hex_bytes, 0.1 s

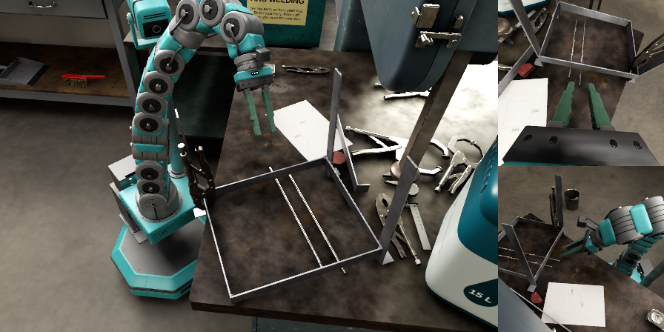R 41 582 667, 23 72 -65, -94 0 -33, 26. Camera 1637, 1 73 69, 100 -1 0

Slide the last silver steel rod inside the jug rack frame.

done
